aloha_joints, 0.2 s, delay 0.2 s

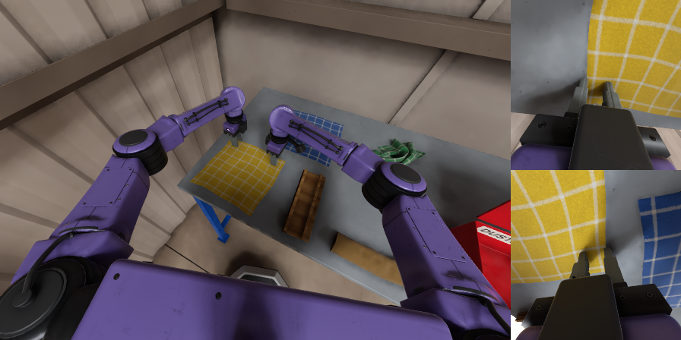R joints 77 7 95 61 -69 -104 18, 576 -5 14, 0 0 -100, 93 -37 0, 28. L joints 81 19 90 50 -64 -99 -51, 650 171 14, 0 0 -100, -93 37 0, 28. Torso joints 747. Base. Head 9 56. Camera 120 11 601, 55 8 -83, 15 -99 0
[1.414, 0.339, 1.576, 0.867, -1.123, -1.726, -0.886, 0.30, 1.346, 0.131, 1.651, 1.063, -1.212, -1.823, 0.308, 0.30, 0.747, 0.000, 0.000, 0.000, 0.151, 0.978]

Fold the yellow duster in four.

[1.411, 0.344, 1.573, 0.875, -1.128, -1.718, -0.886, 0.27, 1.342, 0.129, 1.646, 1.062, -1.220, -1.814, 0.306, 0.26, 0.747, 0.000, 0.000, 0.000, 0.151, 0.976]
